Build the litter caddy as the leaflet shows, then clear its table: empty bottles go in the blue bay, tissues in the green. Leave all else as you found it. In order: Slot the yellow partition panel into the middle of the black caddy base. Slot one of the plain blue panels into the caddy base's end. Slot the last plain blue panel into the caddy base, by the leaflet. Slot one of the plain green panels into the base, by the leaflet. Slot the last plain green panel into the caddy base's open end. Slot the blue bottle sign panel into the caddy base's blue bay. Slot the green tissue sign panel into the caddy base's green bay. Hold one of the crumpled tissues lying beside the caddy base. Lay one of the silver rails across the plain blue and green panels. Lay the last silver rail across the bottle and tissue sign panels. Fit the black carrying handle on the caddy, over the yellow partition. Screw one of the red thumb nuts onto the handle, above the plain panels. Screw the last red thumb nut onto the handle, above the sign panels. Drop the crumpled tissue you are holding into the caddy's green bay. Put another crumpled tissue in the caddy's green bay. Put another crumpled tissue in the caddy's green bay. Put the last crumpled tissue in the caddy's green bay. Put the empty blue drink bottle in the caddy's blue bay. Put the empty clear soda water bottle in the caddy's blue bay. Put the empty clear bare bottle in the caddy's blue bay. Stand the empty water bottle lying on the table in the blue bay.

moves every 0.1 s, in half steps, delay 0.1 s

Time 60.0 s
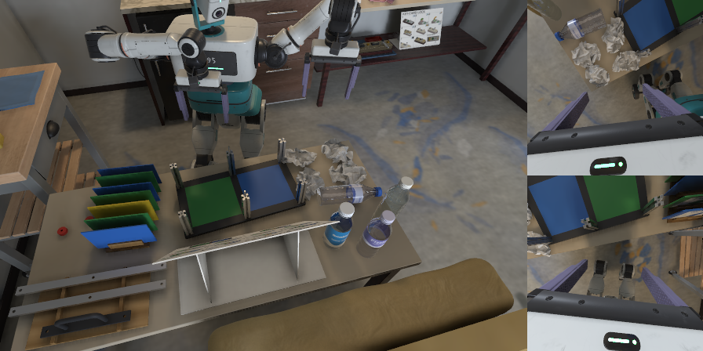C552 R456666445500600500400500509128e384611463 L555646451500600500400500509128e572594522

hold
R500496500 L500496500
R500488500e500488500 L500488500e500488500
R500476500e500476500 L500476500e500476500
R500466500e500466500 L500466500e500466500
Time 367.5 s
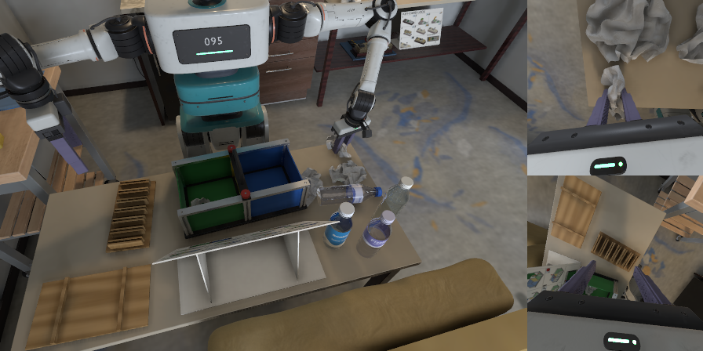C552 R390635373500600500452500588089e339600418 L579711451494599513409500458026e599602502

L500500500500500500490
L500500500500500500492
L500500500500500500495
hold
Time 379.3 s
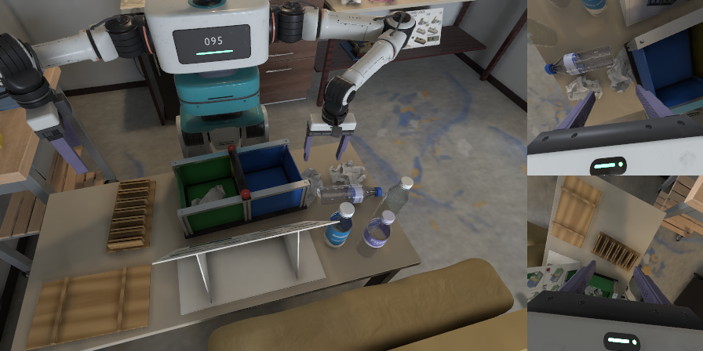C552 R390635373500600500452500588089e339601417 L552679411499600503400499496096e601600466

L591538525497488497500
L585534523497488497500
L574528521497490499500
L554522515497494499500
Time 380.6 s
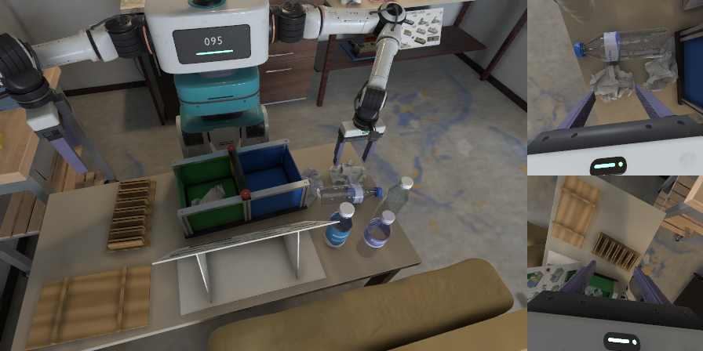C552 R390635373500600500452500588089e339601417 L581694419500600500401500483096e602603488

L503546501
L502542499
L500542500
L500540500
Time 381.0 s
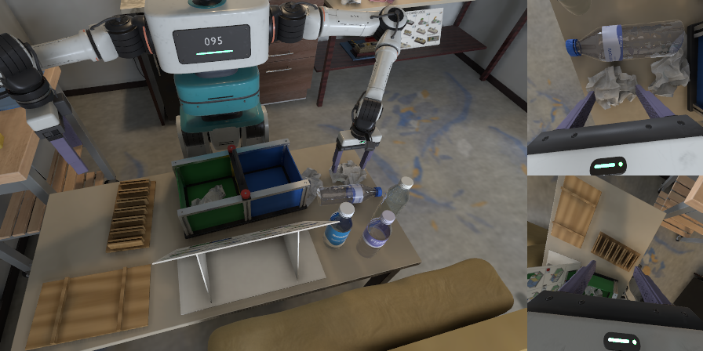C552 R390635373500600500452500588089e339601417 L581704420500600500401500484096e602604484

L500532500
L501524502
L500514500
hold
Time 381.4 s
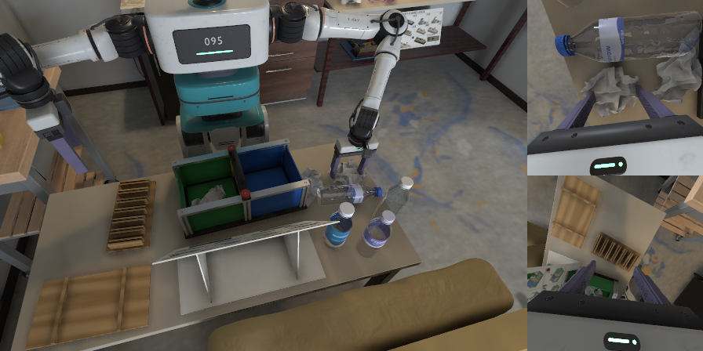C552 R390635373500600500452500588089e339601417 L581711420500600500401500483096e602606481

hold
L500498500500500500490
L500498500500500500490
L500500500500500500490
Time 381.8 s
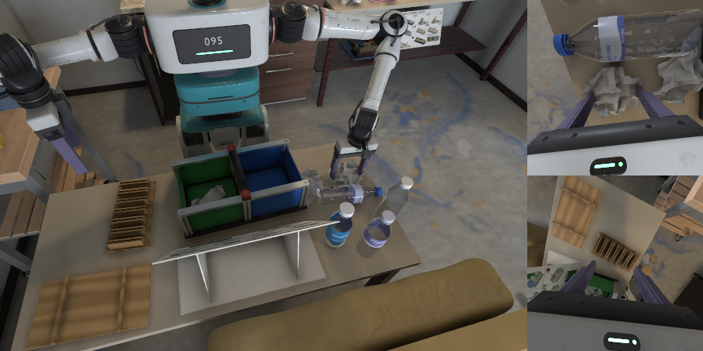C552 R390635373500600500452500588089e339601417 L581712420500600500401500483094e602606481

L500500500500500500490
L500500500500500500490
L500500500500500500490
hold
L500500500500500500490
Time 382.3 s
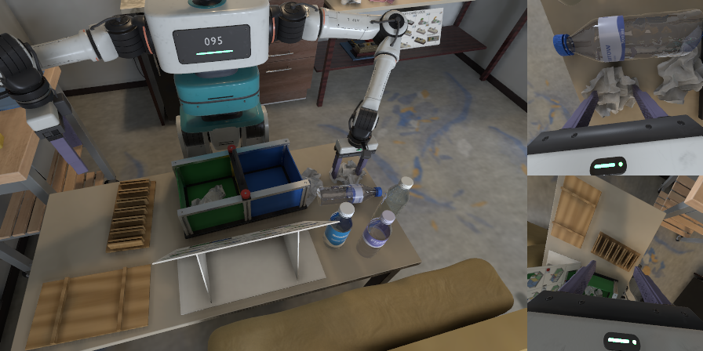C552 R390635373500600500452500588089e339601417 L581712420500600500401500483076e602606481

L500500500500500500490
L500500500500500500490
L500500500500500500490
hold
L500500500500500500490
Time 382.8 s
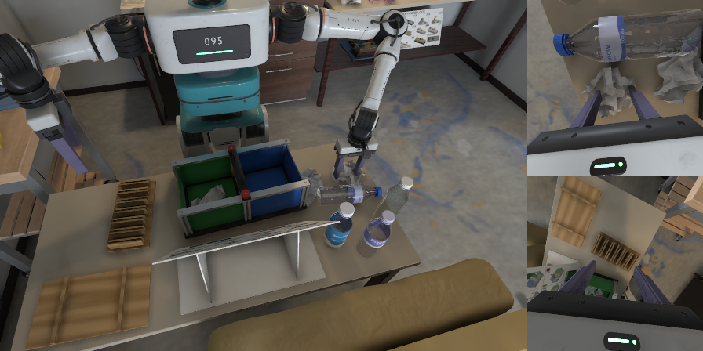C552 R390635373500600500452500588089e339601417 L581712420500600500401500483066e602606481

L500500500500500500490
L500500500500500500490
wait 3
L500500500500500500490
L500500500500500500490
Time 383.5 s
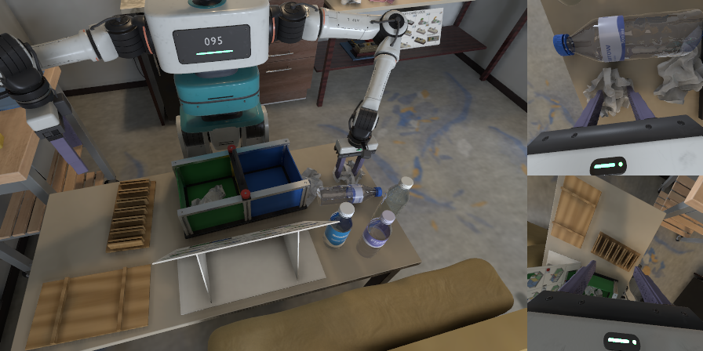C552 R390635373500600500452500588089e339601417 L581712420500600500401500483056e602606481

L500500500500500500490
L500500500500500500490
L500500500500500500490
L500500500500500500490
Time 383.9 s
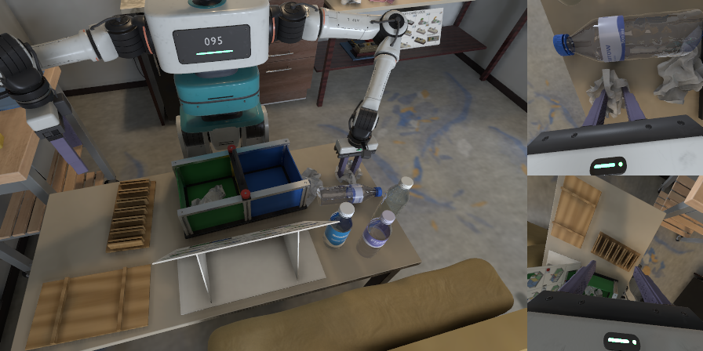C552 R390635373500600500452500588089e339601417 L581712420500600500401500483036e602606481

L500500500500500500490
L500500500500500500490
L500500500500500500492
L500500500500500500492
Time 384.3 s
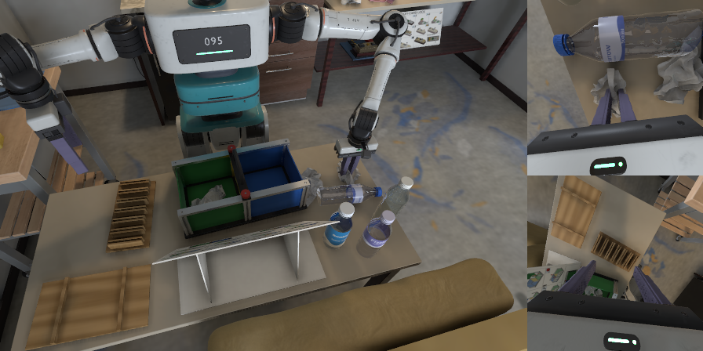C552 R390635373500600500452500588089e339601417 L581712420500600500401500483016e602606481

L500500500500500500495
hold
hold
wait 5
L500482500
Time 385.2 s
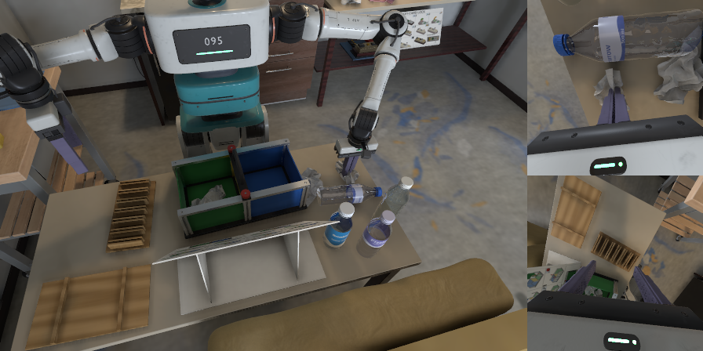C552 R390635373500600500452500588089e339601417 L581712420500600500401500483002e602606481

L499460498
L496434500
L489414500500502500500
L477404497501504502500
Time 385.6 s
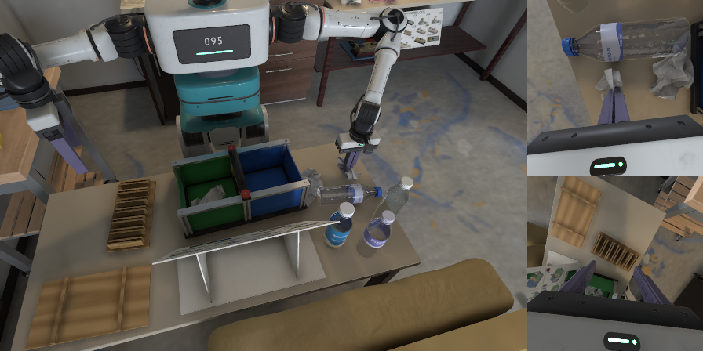C552 R390635373500600500452500588089e339601417 L581703419500600500401500484002e602604485

L462404492501506502500
L445412488502510499500
L429422486502512499500
L417436482500514500500
